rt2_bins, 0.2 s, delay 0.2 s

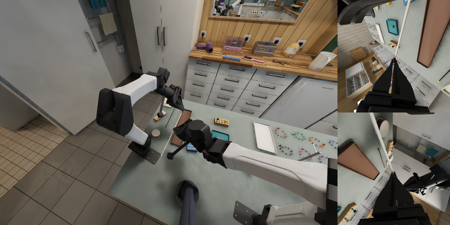R 195 177 143, 53 75 -40, -29 60 74, 2. L 311 195 184, 38 -75 -55, 23 65 -73, 5. Camera -93 40 643, 56 34 -75, 51 -86 0

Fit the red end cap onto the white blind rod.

0 128 128 128 128 128 128 255 127 128 128 128 128 128 255
